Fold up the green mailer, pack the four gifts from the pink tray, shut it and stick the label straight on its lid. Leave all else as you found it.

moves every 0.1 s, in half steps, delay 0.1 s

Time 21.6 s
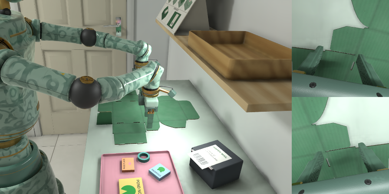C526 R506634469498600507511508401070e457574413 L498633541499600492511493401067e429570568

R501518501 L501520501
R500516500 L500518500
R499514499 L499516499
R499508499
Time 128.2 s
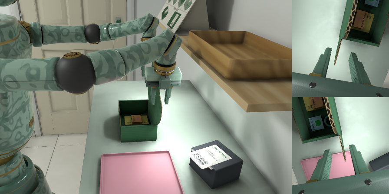C526 R513597443497598520599501513036e460549385 L505596504502598479401500488036e440560545

hold
R500498500500500500464 L499498499499500499464
R500498500
hold
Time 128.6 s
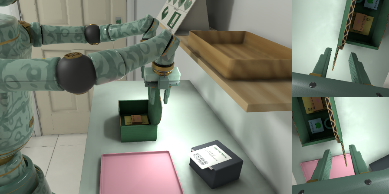C526 R513597444498598521599500513022e460549385 L505596502503598479401500488034e440561545

hold
R499498499500502500500 L497498500501496499500
R493498499501516499500 L493498502500484497500
R487500499501530496500e491488466 L489500500501472496500
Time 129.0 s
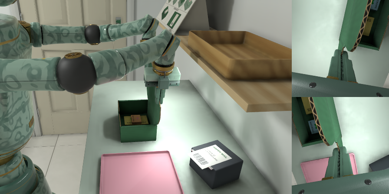C526 R513597444498598521599500512002e460549385 L505596502503598479401500487002e440561545

R484500499503534494500e490486462 L486500497501466493500
R484500499503534494500e491486469 L486500497500466494500
R486500500503534494500 L486502497500466494500
R486502500503536494500 L487502496498464493500
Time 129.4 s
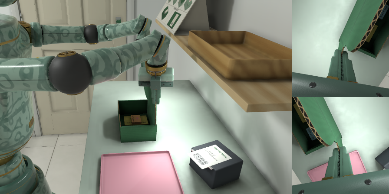C526 R510597444507597521599495488002e458546378 L502597502512597481407504464002e437562552

R486502500503536494500 L487502496498464493500
R487502502504536496500 L489502495497464494500
R487502502503536497500 L489502495497466494500
R487504502504534496500 L487502493497466494500
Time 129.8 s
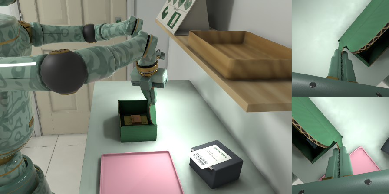C526 R508597444518596521592491462002e456544374 L499597501522596484421508440002e434562556

R487504502504534496500 L487502493497466494500
R487504504504534496500 L490502493497466494500
R487504504504536496500 L491502492494464494500
R487504504506534497500 L491502492494466494500
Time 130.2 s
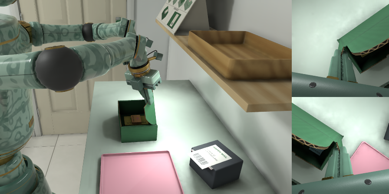C526 R505598445527594519578490438002e455541371 L497598500530595489440510421002e433561559

R489504506506534497500 L491502492494466494500
R489504506506534497500 L490502490494466494500
R489504506506534497500 L491502489494466494500
R490504507507534498500 L491502489494468494500
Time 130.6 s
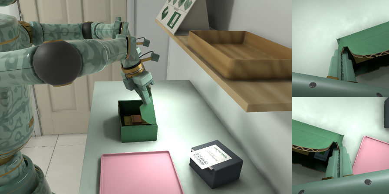C526 R503599446536592515558491419002e455538372 L495598498537593494464509407002e433559559

R490504507507534498500 L491502489493468493500
R490504510507534496500 L494502489493466493500
R490504510508532497500 L494502489493468493500
R490504510508532497500e500480520 L496502487490468493500
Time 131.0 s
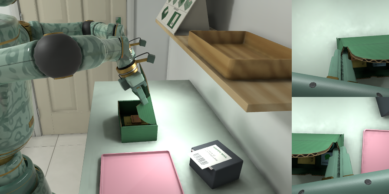C526 R501599447542590510534494406002e455535374 L493599497543590501490506401002e433558558

R492504509508532497500 L494502486490468493500
R490504510510530496500 L493504487493470490500
R485512507508518483500 L486510489497482480500
R477518503505506472500 L479516490501496470500
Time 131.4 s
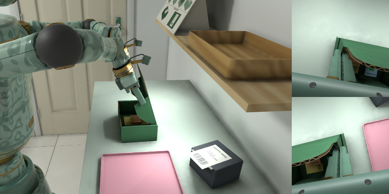C526 R499600448548588505510501400002e455532378 L492600495547588507516500401002e435556556

R473520502504500467500 L474520492502502466500
R473522502502498466500 L474520492505504466500
R476524502502496466500 L474524492505504466500
R477526503502496466500e516542515 L477524492504502465500
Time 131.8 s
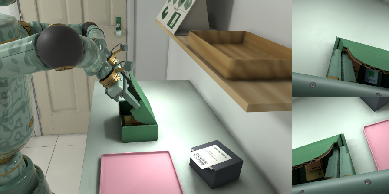C526 R494604448568573507507503400002e455533379 L487604494567573511518498402002e433561559

R480526503502498466500e520566511 L480526492504502465500
R480528503502498466500e519582512 L480528492504504465500
R485528504502498466500e514590511 L483528492505504466500
R486524506501498467500e507592507 L486526492505502469500
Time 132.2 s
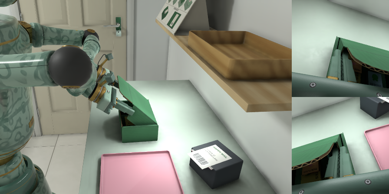C526 R490610447585552509508505400002e459546381 L483610494585552513517496402002e432570558

R487526504501498467500e500598506 L486526492504502467500
R489524506502498469500e494596503 L489526492505504469500e484560490
R492522506502498472500e489586500 L491524492505504472500e479562493
R493518507501498476500e486570500 L491520492504504476500e482552493
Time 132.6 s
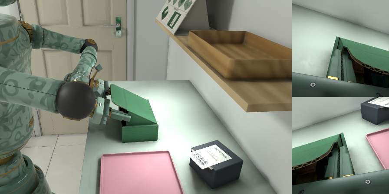C526 R488616447595530511509506401002e459567381 L481615494594530514517495402002e430582556

R494510506497498486500e492540503 L494510492e491528494
R497502506 Le499508496
L498500493503502500500
hold
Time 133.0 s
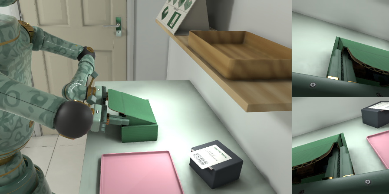C526 R487619447597519511510506401002e457577380 L480618494597519514516494401002e427589556

hold
R500496506499500499514 L497498492503504500514
R497494506e496512496 L494496492e496506501
R484494502e488526486 L483494495e485520504
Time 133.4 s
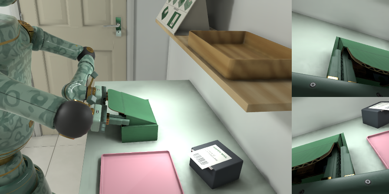C526 R487619447598519511510506401016e457577380 L480618493597519514515495401010e427590555

R469492498e483538480 L470492496
R462492496e480546480 L463490495500500500500
R465492491499500501496e477544478 L463492501
R481496465499498504500e475518451 L475496529503504503500
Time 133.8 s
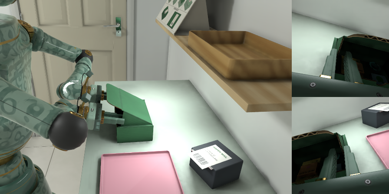C526 R481617447598519511510505401016e453585377 L474616492597519513515495401016e423594556

R499498441502496507493e475486423 L487498557506512506503
R520498439502494513500e478458417 L504500559509518508500
R499500501500500500493e500502503 L500500500500498500500
R497502497500506497500 L496504501497494500500
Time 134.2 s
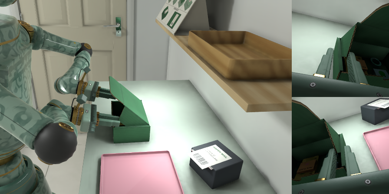C526 R478616442595524519518507402015e450584366 L471615495598522502503497400026e422586564

R497500497 L496500504499492499500
L499498510500492500505
R503500491500506500500
hold
